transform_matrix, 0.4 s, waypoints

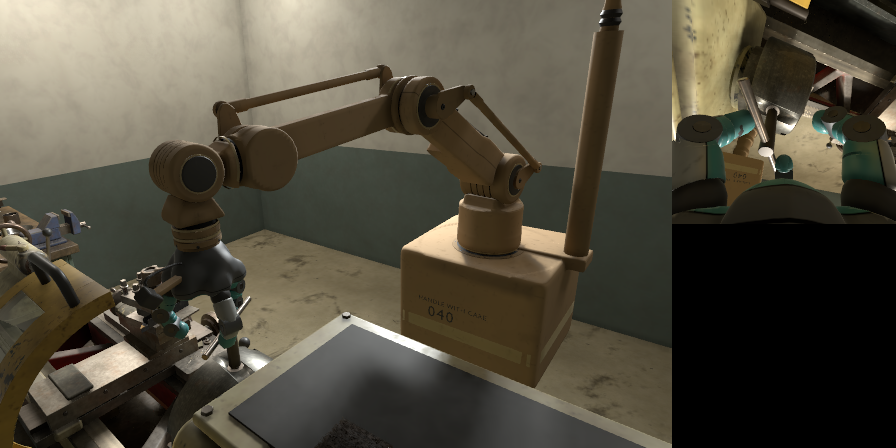R 766 -99 1298, 0 0 -100, -17 -98 0, 66, tips 0 -44 117, 37 21 117, -38 22 117. Camera 1040 386 1623, -70 -63 -34, -65 76 -5
matrix: 0.985 -0.174 -0.002 0.766 -0.174 -0.985 -0.002 -0.099 -0.002 0.002 -1.000 1.298; gripper: 0.066; thumb: 0.000 -0.044 0.117; index: 0.037 0.021 0.117; middle: -0.038 0.022 0.117

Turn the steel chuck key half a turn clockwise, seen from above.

matrix: 0.720 -0.694 0.005 0.756 -0.694 -0.720 -0.002 -0.106 0.005 -0.002 -1.000 1.297; gripper: 0.064; thumb: 0.000 -0.041 0.117; index: 0.037 0.022 0.117
